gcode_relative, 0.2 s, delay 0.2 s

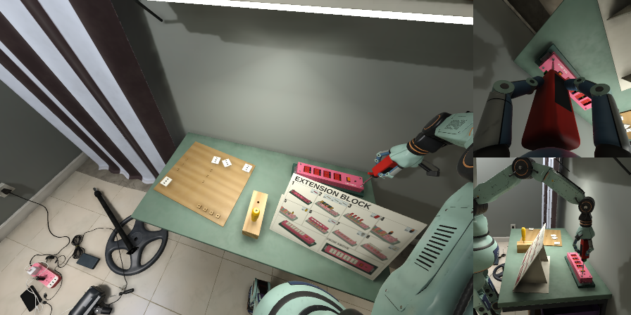R 584 -249 214, 7 2 -100, -29 96 0, 38, tips 0 -23 144, 19 20 144, -31 3 145. Base. Camera 40 231 803, 58 17 -79, 29 -96 0

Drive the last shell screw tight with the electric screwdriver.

G91 G1 X0.2 Y-0.1 Z-1.2 A0.0 B0.0 C0.0 S23.9
